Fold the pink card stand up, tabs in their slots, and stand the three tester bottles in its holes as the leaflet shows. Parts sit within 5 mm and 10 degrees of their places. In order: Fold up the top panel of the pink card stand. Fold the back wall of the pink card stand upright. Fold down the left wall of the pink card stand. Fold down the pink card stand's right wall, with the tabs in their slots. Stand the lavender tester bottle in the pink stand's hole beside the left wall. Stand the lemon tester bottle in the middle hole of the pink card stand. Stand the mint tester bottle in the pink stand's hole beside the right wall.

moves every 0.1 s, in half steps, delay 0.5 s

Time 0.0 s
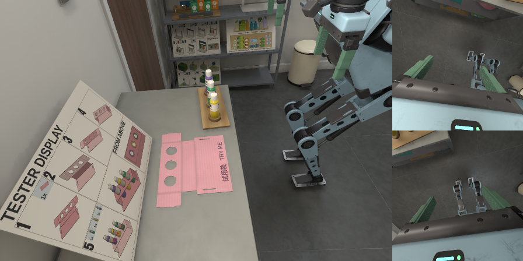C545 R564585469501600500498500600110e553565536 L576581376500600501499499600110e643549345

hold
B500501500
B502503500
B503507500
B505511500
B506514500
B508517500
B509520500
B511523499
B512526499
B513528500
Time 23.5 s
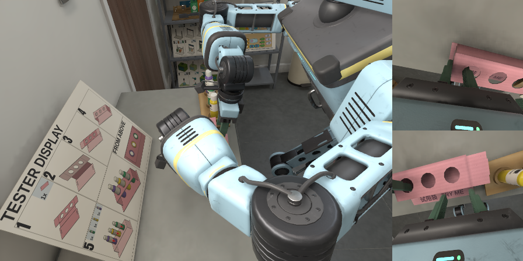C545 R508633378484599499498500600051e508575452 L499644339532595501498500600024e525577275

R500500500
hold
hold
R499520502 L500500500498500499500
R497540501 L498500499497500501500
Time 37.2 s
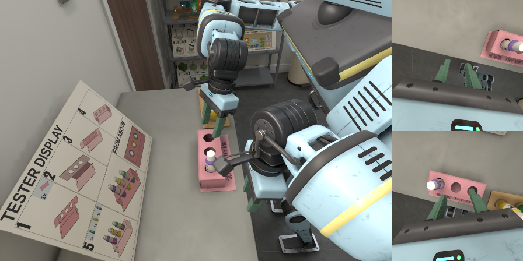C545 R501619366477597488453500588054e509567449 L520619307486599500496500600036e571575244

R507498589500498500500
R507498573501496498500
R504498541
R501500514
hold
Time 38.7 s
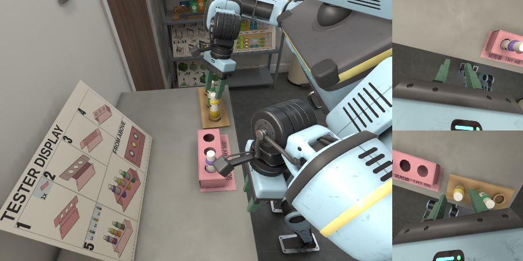C545 R505623409478597487448500585054e520572492 L520619307486599500496500600036e571576244

R500500500
R500500500500500500470
hold
hold
hold
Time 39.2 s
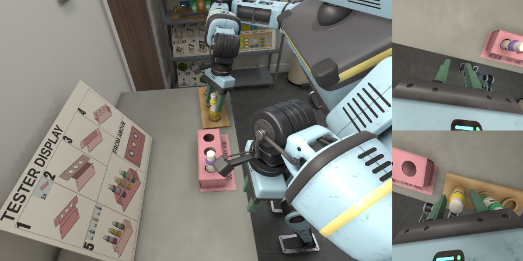C545 R504636409478597487448500586054e519579493 L520619307486599500496500600036e571576244

hold
hold
R500500500500500500492
hold
hold
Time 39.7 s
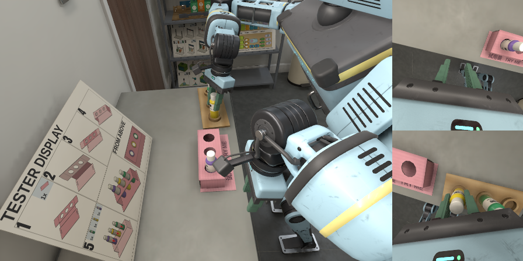C545 R504636409478597487448500586031e519579493 L520619307486599500496500600036e571576244

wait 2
R500478500
R501456498
R500446488
R498450476500502500500e490464474
R494460446e478464446
R490474416500504500500
R489484402500504500500
R489488397499504502500
R489488397499504502500
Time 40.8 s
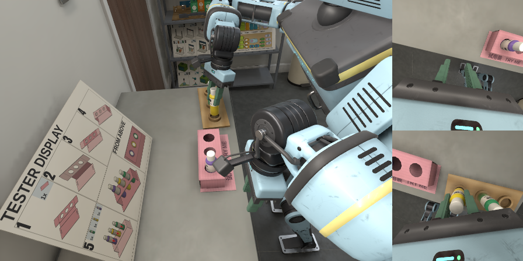C545 R504628408478597487448500586031e519576492 L520619307486599500496500600036e571576244

R489490397499506502500e485488393
R488492399e493486395
R490496405499504502500 L500500500
R491510431
R496524459
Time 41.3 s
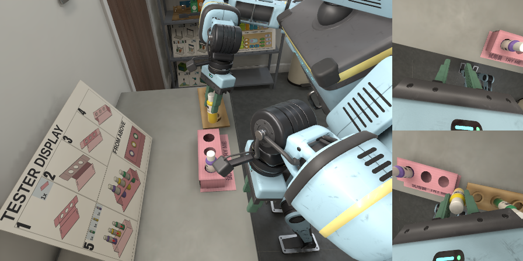C545 R502621386478597488451500587031e511570470 L520619307486599500496500600036e571575244

R498518483
hold
R499500502
hold
hold
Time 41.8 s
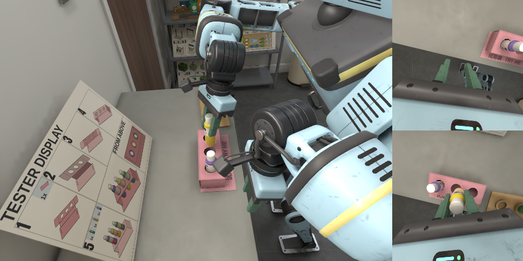C545 R500621361477597489455499589031e509568444 L520619307486599500496500600036e571576244

R500500500
hold
hold
R500508500
R499516502
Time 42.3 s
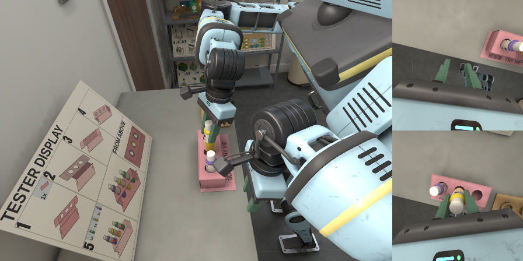C545 R499623359477597488455500589031e509570442 L520619307486599500496500600036e571576244

R499524502
R499532502
R500544500
R500550500e497524496
R500540500e498518499
R500524500500500500515e499510497
R500512500500500500514e500502500
hold
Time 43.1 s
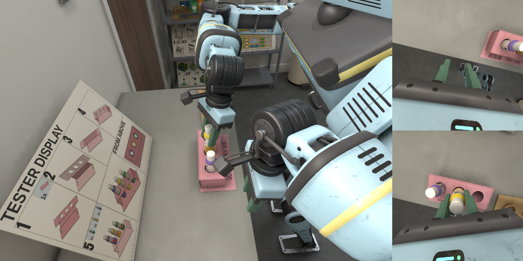C545 R499628359477597488455500589031e509573442 L520619307486599500496500600036e571576244

R500502500
hold
hold
hold
R500466500
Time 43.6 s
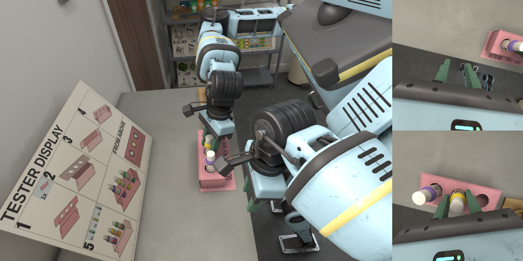C545 R499637359477597488455500589045e508577442 L520619307486599500496500600036e571576244

R501434503500500500509
R501420514
R502428529
R503452559501498498500
R505480588e504488587
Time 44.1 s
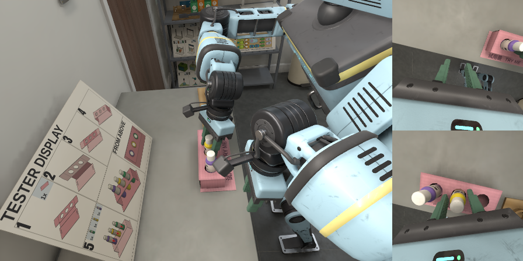C545 R499637359477597488455500589045e508577442 L520619307486599500496500600036e571575244

R504494603500498500500e510490604
R506498607500496500500
R509498606
R507496605501498498500
R506498607501496498500
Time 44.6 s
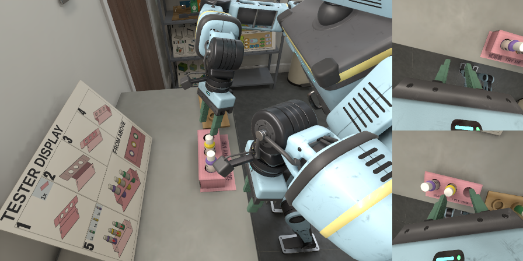C545 R500620369477597488454500589054e509569450 L520619307486599500496500600036e571575244

R506498607e548506605
R506498607501496498500e557508603
R506496604e563508595
R504498594500498500500
R504500578500498500500
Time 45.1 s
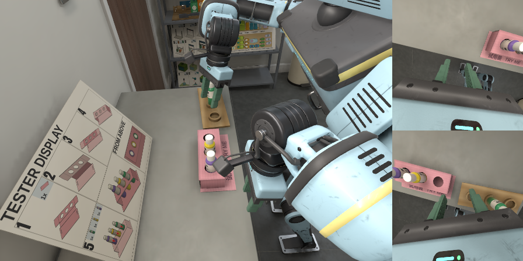C545 R501619398477597487451500587054e514569478 L520619307486599500496500600036e571576244

R502498545
R501500514
hold
hold
R500500500
